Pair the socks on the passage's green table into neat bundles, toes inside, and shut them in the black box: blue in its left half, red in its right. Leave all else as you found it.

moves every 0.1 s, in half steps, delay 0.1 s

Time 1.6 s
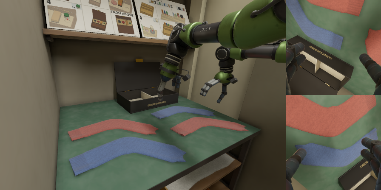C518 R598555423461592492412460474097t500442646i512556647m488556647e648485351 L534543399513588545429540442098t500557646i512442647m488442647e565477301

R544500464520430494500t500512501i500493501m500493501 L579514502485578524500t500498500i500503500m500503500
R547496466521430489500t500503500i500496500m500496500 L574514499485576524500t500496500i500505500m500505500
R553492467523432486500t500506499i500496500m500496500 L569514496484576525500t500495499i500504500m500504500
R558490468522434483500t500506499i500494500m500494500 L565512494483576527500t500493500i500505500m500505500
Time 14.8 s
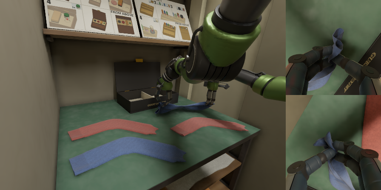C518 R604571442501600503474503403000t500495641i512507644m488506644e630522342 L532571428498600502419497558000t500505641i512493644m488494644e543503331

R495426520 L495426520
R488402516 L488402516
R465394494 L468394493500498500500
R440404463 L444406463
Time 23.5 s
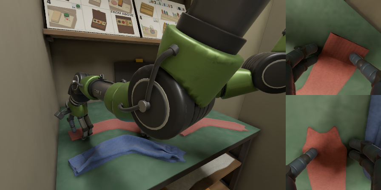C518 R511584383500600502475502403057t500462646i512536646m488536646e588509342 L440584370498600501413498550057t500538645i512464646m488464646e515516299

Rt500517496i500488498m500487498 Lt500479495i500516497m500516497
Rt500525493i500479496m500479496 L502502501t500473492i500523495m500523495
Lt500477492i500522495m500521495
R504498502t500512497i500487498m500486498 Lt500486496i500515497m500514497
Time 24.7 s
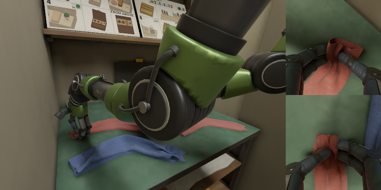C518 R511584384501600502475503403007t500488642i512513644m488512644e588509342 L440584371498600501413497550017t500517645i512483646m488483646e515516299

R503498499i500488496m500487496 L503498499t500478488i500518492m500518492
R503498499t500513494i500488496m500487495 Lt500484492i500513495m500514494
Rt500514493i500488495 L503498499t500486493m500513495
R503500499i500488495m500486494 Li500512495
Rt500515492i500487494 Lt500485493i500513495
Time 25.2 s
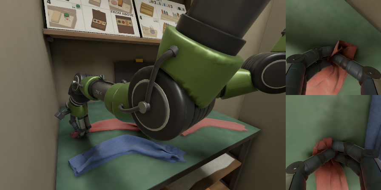C518 R511584384501600502475503403000t500495640i512506643m488507643e588509342 L440585371498600501413497550000t500505640i512493643m488493643e515516299

Lt500485492m500514494
Rm500485493 Li500514494
Rt500516491i500487494 Lt500484491m500515493
hold
R502494501 L502492501
R503486504 L501486503
R501472507 L501472507
R502458510 L499458511
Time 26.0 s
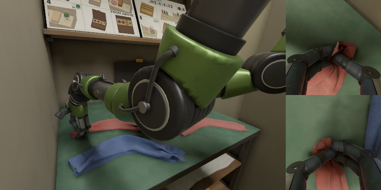C518 R511584384501600502475503403000t500495640i512505643m488507644e588509342 L440584371498600501413497550000t500505640i512493643m488493644e515516299

R500444513 L499444515
R499438515 L499438515
R500448513 L500444513
R500462509 L500460509
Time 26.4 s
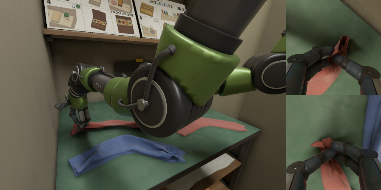C518 R511575386501600502475502403000t500495640i512505643m488507644e588510342 L439576373498600501413497550000t500505640i512493643m488493644e515516300

R502478505 L502478505
hold
hold
hold
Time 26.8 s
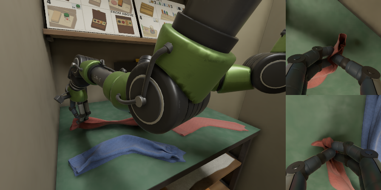C518 R511570387501600502475502403000t500495640i512505643m488507644e588510343 L439571375498600501413497550000t500505640i512493643m488493644e514515301

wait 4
Ri500487494
hold
hold
R500482504 L498480504
R496462512 L497460510
R496430521 L496428521
R506406528 L505406530
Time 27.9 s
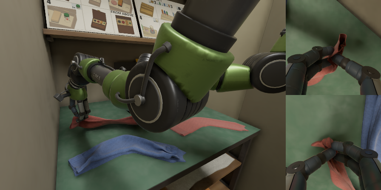C518 R510568388501600502475503403000t500495640i512505643m488507644e588509343 L438568375498600501413497550000t500505640i512493643m488493644e513515301

R533400537 L535398537500502500500
R563410540 L566408542
R589430546 L593426546500502500500
R602446546 L607444549500502500500
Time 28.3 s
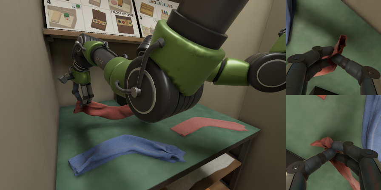C518 R514552394500600502475502403000t500495640i512505643m488507644e590510345 L443552381498600502414497550000t500505640i512493643m488493644e513513305

R611464546 L617464547500504500500
R614478545 L621478544
R618486541 L625486540498504499500
R619490535 L627488536
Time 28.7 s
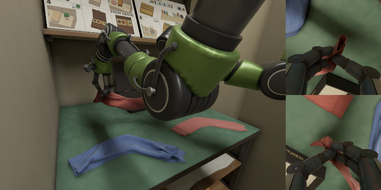C518 R533545402500600502475502403000t500495640i512505643m488507644e601515346 L463545389497600502414497552000t500505640i512493643m488493644e520515307

R622492529 L630492531501504498500
R621494527 L630494527501504498500
R622496525 L630496527
R621496527 L629496528500504500500
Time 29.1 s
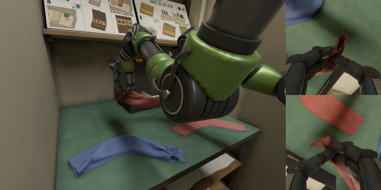C518 R554543408500600502475502403000t500495640i512505643m488507644e615520343 L485543395497600502416497553000t500505640i512493643m488493644e528516307

R620498528 L627498527
R621498531 L626498529498504499500
R620500533m500485493 L626500534
R619502535 L627502536
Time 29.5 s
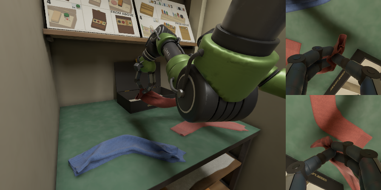C518 R575543413500600502475502403000t500495640i512505643m488507644e626522338 L507543400497600502417497555000t500505640i512493643m488493644e535516308

R619504535 L626504538501502498500
R617506534 L624504537501504498500
R617506534 L624506535
R615510530 L622510529500504500500
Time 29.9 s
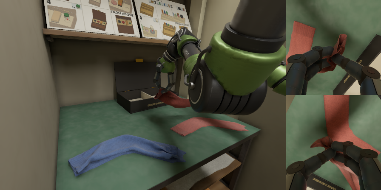C518 R596544419500600502475502403000t500495640i512505643m488507644e632523333 L530544406498600501417497556000t500505640i512493643m488493644e542514313

R602524515 L609524514
R584542497 L590542498501504498500
R555562483 L557564484
R526578475 L528580476
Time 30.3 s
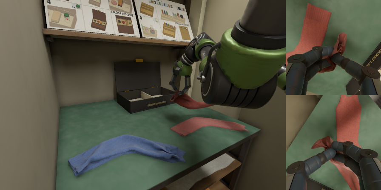C518 R615548422500600502475502403000t500495640i512505643m488507644e635523327 L549548409497600501419497558000t500505640i512493643m488493644e549512316

R508588470 L510588471
R502588470 L504586470
R504580464 L504578464
R507568459 L506568461
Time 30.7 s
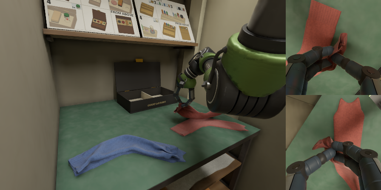C518 R618563418501600502475502403000t500495640i512505643m488507644e638523318 L553563405498600501419498559000t500505640i512493643m488493644e549515310

R509560451 L508562453
R510554449 L508554448
R508548448 L509548446
R510540449 L508540448
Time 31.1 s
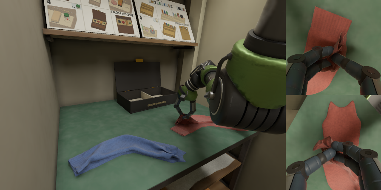C518 R619574410501600502475502403000t500495640i512505643m488507644e641521310 L554574398498600501419498559000t500505640i512493643m488493644e548518303

R510534449 L509536451
R511530452 L508530453
R507522459 L509522460
R504514469t500516492 L506514470
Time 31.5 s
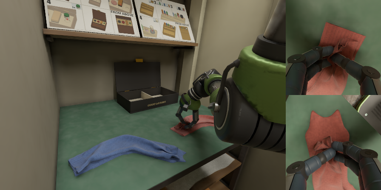C518 R621581402501600502475502403000t500495640i512505643m488506644e644519302 L556581389498600502419498559000t500505640i512493643m488493644e547520295

R503504481t500507497i500496498m500494497 L503504481t500493496i500506497m500506497
R502498492t500488503i500512502m500511501 Lt500512503i500489502m500490502
R501494498500502500500t500475505i500523503m500522502 L500494496t500525505i500478503m500478503
R501494498t500471505i500526503m500524502 L501494498t500528505i500476503m500476503
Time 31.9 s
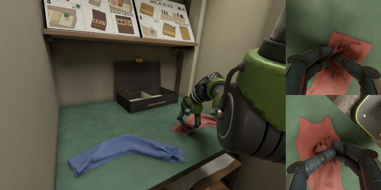C518 R621583398501600502475503403000t500495641i512507644m488508644e646518299 L556583385498600502419498559000t500506641i512492644m488492644e546521292

Rt500481503i500518502m500517502 Lt500519503i500483502m500483502
R499496497 Lt500507500i500493500
Ri500502500 Lt500501500i500498500m500498500
hold
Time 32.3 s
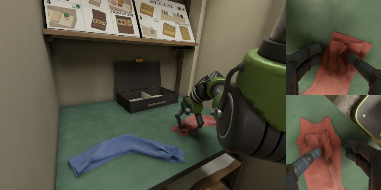C518 R622582398501600502474502403044t500468646i512530647m488530647e646518299 L557582386498600502419498559045t500532646i512470647m488470647e546521292

hold
hold
L499498497
R497500496 L497498496
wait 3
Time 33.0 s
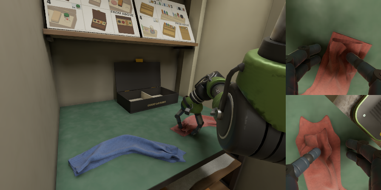C518 R621582398501600502474502403045t500468646i512531647m488531647e646518299 L556582385498600502419498559045t500532645i512470646m488470647e546521292

R502488496 L499488497
R502474496i500501500 L499476497t500501500i500499500m500499500
R501454498 L501454498
R499442497499508502500t500498500i500502500m500502500 L501440498502498501500t500503500i500497500m500497500
R501450498498528504500i500502500 L499450493501492503500
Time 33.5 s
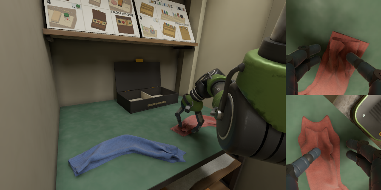C518 R621578398501600502474502403045t500468646i512531647m488531647e646518298 L556578385498600502419498559046t500532645i512469646m488469647e546521292

R503470499495550506500t500496500i500504500m500504500 L495470487502486505500t500504500i500496500m500496500
R504488502494566508500i500503500 L489488477503482508500
R505494503494572508500t500496500i500504500m500504500 L484494470503480508500t500504500i500496500m500496500
R509496504494574508500m500503500 L479496456503480508500i500496500m500496500
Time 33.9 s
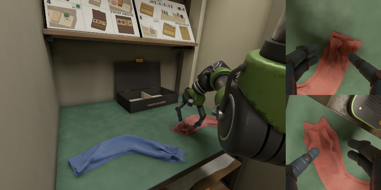C518 R622572398497600500451499413052t500465646i512534647m488534647e645519302 L555572384495600503415495553053t500536645i512466646m488466647e546521291

R511494505494574508500t500496500i500504500m500504500 L473496446504480506500t500504500i500496500m500496500
R513496506494574508500 L468496435504480506500t500504500i500496500m500496500
R515496505494574508500t500496500i500504500m500504500 L463496426503480508500t500504500i500496500m500496500
R516498508492574507500 L459498417503480508500t500504500i500496500m500496500
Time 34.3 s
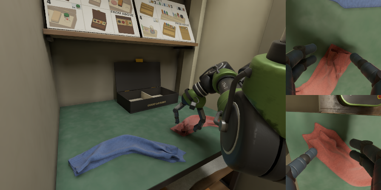C518 R623572399491600499418493443059t500461646i512537647m488537647e642521308 L551571375491600504410490542061t500540645i512462646m488462647e544523284

R518498509491572509500t500496500i500504500m500504500 L453498410503480508500t500504500i500496500m500496500
R518498509493570510500 L450500404501480507500t500504500i500496500m500496500
R520498510494568508500t500497500i500503500m500503500 L449500401501482507500i500496500
R517498506495554506500 L459500417502486505500t500502500
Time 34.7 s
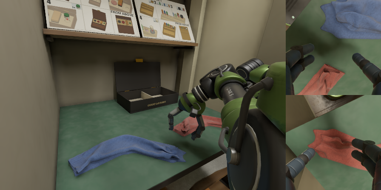C518 R626571401485599500402486484066t500457646i512541647m488541647e639522315 L542571361486599505406485531069t500544645i512457646m488457647e539523271

R511498505496538503500t500499500 L469498440503490504500
R506498501497520501500 L483498467501494503500m500499500
hold
hold
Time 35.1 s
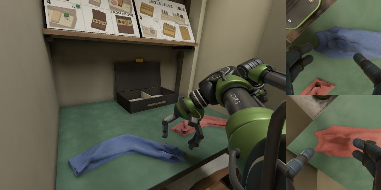C518 R628571402483599502402483511069t500456646i512543647m488542647e637523318 L536571349484599505404483524073t500546645i512455646m488456647e536523260

L501500498
hold
R501500498
R501508498 L501508498
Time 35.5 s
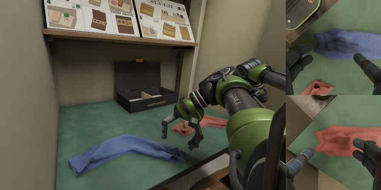C518 R628571402483599502402483512069t500456646i512543647m488542647e637523319 L536571349483598504404482523073t500546645i512455646m488455647e536523260

R501518498 L501518498
R499534497 L501536498
R499546497 L501548498
R501548498 L501548498
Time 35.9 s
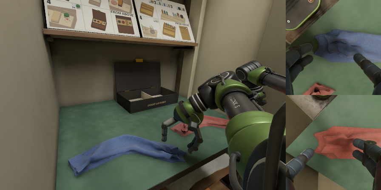C518 R628575402483599502402483512069t500456646i512543647m488542647e637523319 L536575349483598504404482523073t500546645i512455646m488455647e536523260

R501540498 L499540497
R501528498 L501528498
R501518498 L501518498
L501508498
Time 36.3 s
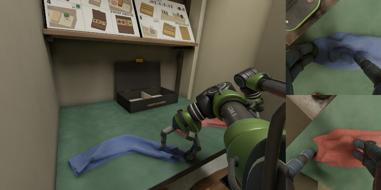C518 R628582402483599502402483512069t500456646i512543647m488542647e637523318 L536582349483598504404482523073t500546645i512455646m488455647e536523260

hold
Lm500499500
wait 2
R496504498t500502500i500498500m500498500 L496504500t500497500i500502500m500502500
R491504500t500510499i500493499m500493499 L491504500t500490499i500508500m500507500
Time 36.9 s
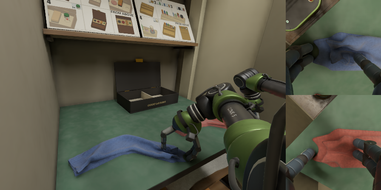C518 R628583402484599502402484512069t500457645i512543647m488542647e637523318 L536582349484599504404483523073t500546645i512455646m488456646e536523260

R487504500t500519497i500486498m500486498 L488506501t500481498i500515499m500515499
R485506499t500524496i500484498m500484498 L486506502t500479496i500519498m500519498
R485504499t500527493i500479496m500479496 L484504501t500474493i500523496m500525496
R487500500t500521494i500481496m500481496 L487502500t500480494i500519496m500520496
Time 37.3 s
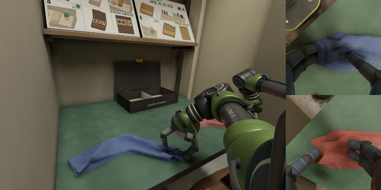C518 R627583402484599502402483512042t500472643i512531645m488531645e637523319 L535583349484599504404483524046t500530644i512467645m488466646e536523260

R487498500t500518494i500482496m500482496 L488500501t500508504i500497502m500497502
R489500499t500509498i500489498m500489498 L489500499t500510505i500494503m500494503
R489500499t500502502i500495501m500495501 L488500501t500513505
R489502499t500498504i500499502m500499502 L488502501t500500502i500502501m500502501
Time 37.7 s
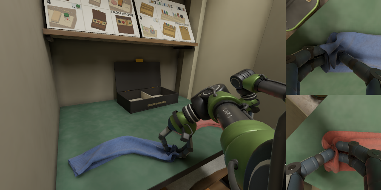C518 R624584403483599502402483512000t500494637i512511641m488511641e637523320 L532583350483598504404483523031t500523644i512475645m488475645e536523260

R487502500t500497504i500500502m500501502 L488504501t500495500i500504500m500504500
R487502500t500500502i500498501m500499501 L488504501t500486496i500510498m500511498
R487500500t500505499i500495499m500495499 L487504500t500478491i500517495m500518495
R487500500t500509497i500492498m500492498 L487504500t500478490i500518494m500519494
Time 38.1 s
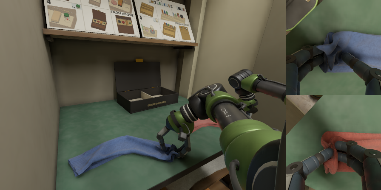C518 R623584403483599502402483512002t500491641i512511644m488511644e637523321 L531583350483599504404483524027t500521644i512477646m488477646e537523260

R487500500t500516492i500486495m500486495 L488502501t500483493i500516495m500515495
R487498498t500516491i500485494m500486494 L488500501t500490497m500511497
R487498498t500517491m500486494 L490500502t500507505i500497503m500498502
R487498500i500485494m500486494 L488500501t500498501i500504500m500505500
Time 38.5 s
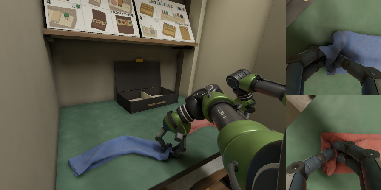C518 R620584403483599502402483512000t500494641i512508644m488507643e637523321 L528584350483598504404483523001t500506639i512489643m488488643e537523260

R491498500 L488500501t500504503i500499501m500500501
R496496500i500485493 L488500501t500492497i500508498m500508498
Rt500518490i500485493m500486493 L491500500t500503504i500500502m500496502
L494498499
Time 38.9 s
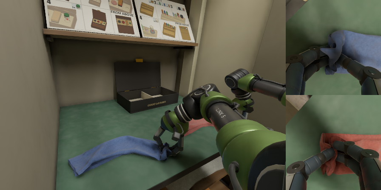C518 R619584403483599502402483512000t500494641i512507644m488507644e637523322 L526584351483598504404483524003t500508642i512489644m488488645e538523260

Lt500508504i500501502
Rm500485493 Lt500506501i500503501
Li500505500
Li500506500
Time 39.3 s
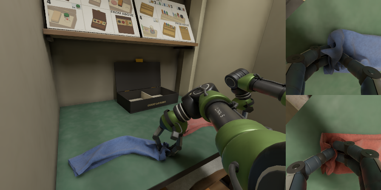C518 R619583403483599502402483512000t500494641i512508644m488507644e637523322 L526584351483598504404483523010t500514646i512488647m488486646e538523260

Li500506500
Ri500484493 Li500506499
Li500507499
Li500507499
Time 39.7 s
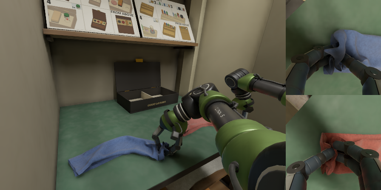C518 R619583403483599502402483512000t500494641i512507644m488506644e637523322 L526584351483598504404483523009t500516645i512493647m488486646e538523260

Ri500484492
Rt500519490 L501502498t500489496i500509496m500507498
Lt500479490i500516491m500515494
Lt500496500i500504499m500503501
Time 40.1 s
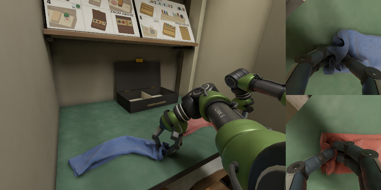C518 R619583403483599502402483512000t500494642i512507644m488506644e637523322 L526584351483598504404483523003t500513644i512497647m488488645e538523260

Rt500519489 Lt500503501i500501500m500501502
Lt500495498i500507497m500501500
Rm500484492 Lt500482492i500516492m500511495
Lt500496501i500503500m500503501
Lt500503501i500501500m500499502
Lt500491496i500510495m500506498
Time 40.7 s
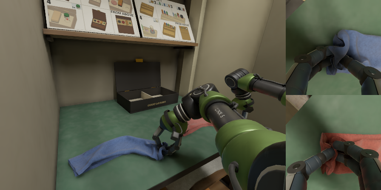C518 R619583403483599502402483512000t500494642i512507644m488507644e637523322 L526584351483598504404482523001t500512645i512497647m488492645e538523260

Lt500479489i500520490m500515493
Lt500472484i500525486m500521489
hold
Lm500519490
Lt500494498i500508497m500504499
R498492499500498500500 L498492499500498500500t500484492i500515492m500511495
R498482499500496500500 L498482499500494500500t500474485i500523486m500519490
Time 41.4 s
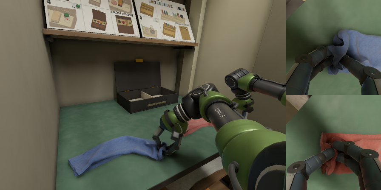C518 R619583403483599502402483512000t500494642i512507644m488507644e637523322 L526584351483598504404482523000t500513645i512497647m488494645e538523260

R496464500500492500500 L496466500500490500500
R491450500500488500500 L491450500501486498500i500523487
R480434504502484501500 L479432503501482498500
R467424508506478501500 L466422505501478498500
